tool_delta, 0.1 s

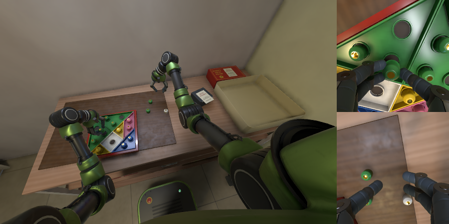R -60 591 634, 0 100 1, 100 0 7, 32, tips 0 -25 145, 12 24 147, -12 24 147. L -402 637 345, 0 100 0, 34 0 94, 20, tips 0 18 145, 12 -19 147, -12 -19 147. Base. Camera 714, 0 80 60, 100 0 0

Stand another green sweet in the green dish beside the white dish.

R500500500500500500499t500501500i500500500m500500500 L500499517500500500486t500492497i500507498m500508497 B500500500
